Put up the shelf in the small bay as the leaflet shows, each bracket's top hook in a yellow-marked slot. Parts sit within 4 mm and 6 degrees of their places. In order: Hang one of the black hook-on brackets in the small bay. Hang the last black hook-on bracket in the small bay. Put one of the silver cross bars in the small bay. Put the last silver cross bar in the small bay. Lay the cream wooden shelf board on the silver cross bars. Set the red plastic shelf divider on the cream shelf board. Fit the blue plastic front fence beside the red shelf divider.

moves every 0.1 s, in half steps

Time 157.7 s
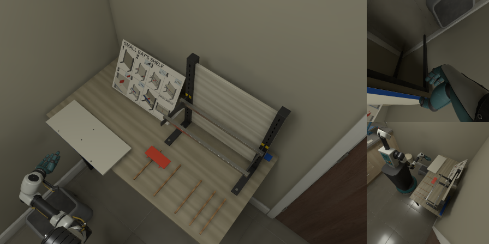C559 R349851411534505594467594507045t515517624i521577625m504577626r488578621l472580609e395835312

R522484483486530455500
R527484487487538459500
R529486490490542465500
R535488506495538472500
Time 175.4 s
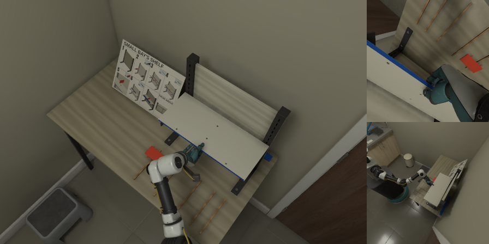C559 R526787392562510578495599491005t513538623i519559625m503559624r486559622l472559610e500793290

R498500496
hold
hold
R498498496497500504500t504527488i500484493m501493497r501495498l501495498
Rt501508497i500495498m500498499r500499500l500499500
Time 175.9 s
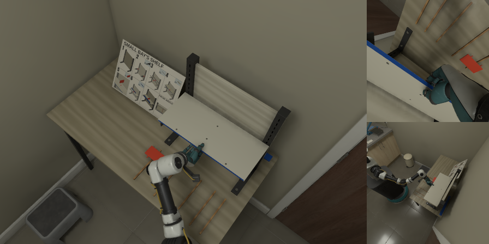C559 R526787392562510578495599491006t514538624i520558625m503559625r487559622l472559610e500793290

Rt500499500i500501500m500501500r500501500l500502500
Rt500497500i500504500m500504500r500504500l500503500
Rt500495500i500506500m500506500r500505500l500505500
Rt500481500i500518500m500517500r500517500l497519499
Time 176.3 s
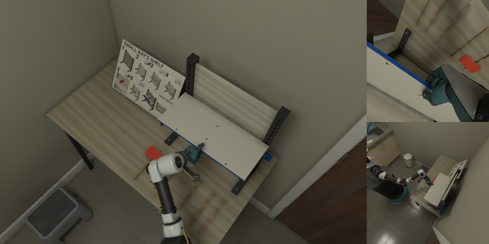C559 R526787392562512578493599490013t514534624i520562625m503562625r487562622l473562610e499793291

Rt501476499i500518500m500517500r501514500l498519500
Rt501483500i501513500m501513500r501512500l500515499
Rt501493500r501507500
Rt500500501
